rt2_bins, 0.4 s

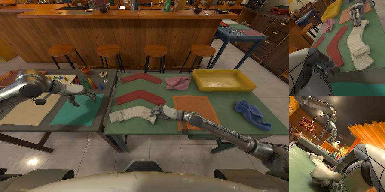R 439 -62 826, 22 67 -71, 22 67 70, 8, tips 17 39 135, 25 64 136, 6 62 136, -11 58 131. L 461 343 940, 0 0 -100, -50 87 0, 69, tips 12 -8 134, 25 -94 135, 7 -93 135, -11 -94 131. Base. Head 0 50. Camera 129 2 1397, 64 0 -77, 0 -100 0

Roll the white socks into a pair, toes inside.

0 128 132 130 128 128 128 230 127 121 129 128 132 129 128 133 128 128 131 128 128 128 128 128 128 128 85 128 128 128 128 128 128 128 128 128 128 128 128 128 128 128 128 128
